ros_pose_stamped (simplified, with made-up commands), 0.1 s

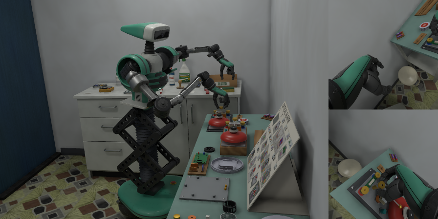R 487 63 78, -1 0 -100, 88 48 -1, 23, tips 14 29 124, 25 66 126, 6 66 125, -9 40 63, -21 40 57. L 433 363 193, 1 0 -100, -100 9 -1, 41, tips 15 -9 125, 15 -85 126, 6 -43 74, -10 -40 66, -21 -39 59. Base. Camera 1155 -1819 648, -47 84 -28, 88 47 -7
right_pose: {position: {x: 0.4865, y: 0.0628, z: 0.0777}, orientation: {x: -0.510, y: -0.860, z: 0.003, w: 0.002}}
right_gripper: {position: 0.0228}
right_thumb: {thumb_x: 0.0135, thumb_y: 0.0285, thumb_z: 0.1239}
right_index: {index_x: 0.0250, index_y: 0.0664, index_z: 0.1258}
right_middle: {middle_x: 0.0062, middle_y: 0.0663, middle_z: 0.1249}
right_ring: {ring_x: -0.0094, ring_y: 0.0399, ring_z: 0.0629}
right_little: {little_x: -0.0209, little_y: 0.0396, little_z: 0.0572}
left_pose: {position: {x: 0.4331, y: 0.3632, z: 0.1934}, orientation: {x: -0.674, y: 0.739, z: -0.001, w: 0.003}}
left_gripper: {position: 0.0405}
left_thumb: {thumb_x: 0.0151, thumb_y: -0.0085, thumb_z: 0.1245}
left_index: {index_x: 0.0148, index_y: -0.0849, index_z: 0.1255}
left_middle: {middle_x: 0.0062, middle_y: -0.0432, middle_z: 0.0740}
left_ring: {ring_x: -0.0095, ring_y: -0.0404, ring_z: 0.0659}
left_little: {little_x: -0.0210, little_y: -0.0394, little_z: 0.0592}
base: {forward: 0.0000, left: 0.0000, turn_left: 0.000}

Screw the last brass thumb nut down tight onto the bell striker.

right_pose: {position: {x: 0.4869, y: 0.0628, z: 0.0781}, orientation: {x: -0.265, y: -0.964, z: 0.000, w: 0.001}}
right_gripper: {position: 0.0155}
right_thumb: {thumb_x: 0.0152, thumb_y: 0.0321, thumb_z: 0.1244}
right_index: {index_x: 0.0241, index_y: 0.0600, index_z: 0.1257}
right_middle: {middle_x: 0.0062, middle_y: 0.0661, middle_z: 0.1258}
right_ring: {ring_x: -0.0104, ring_y: 0.0399, ring_z: 0.0657}
right_little: {little_x: -0.0209, little_y: 0.0386, little_z: 0.0600}
left_pose: {position: {x: 0.4331, y: 0.3635, z: 0.1933}, orientation: {x: -0.674, y: 0.739, z: -0.001, w: 0.003}}
left_gripper: {position: 0.0404}
left_thumb: {thumb_x: 0.0151, thumb_y: -0.0086, thumb_z: 0.1245}
left_index: {index_x: 0.0149, index_y: -0.0851, index_z: 0.1256}
left_middle: {middle_x: 0.0062, middle_y: -0.0432, middle_z: 0.0741}
left_little: {little_x: -0.0217, little_y: -0.0393, little_z: 0.0591}
base: {forward: 0.0000, left: 0.0001, turn_left: 0.000}
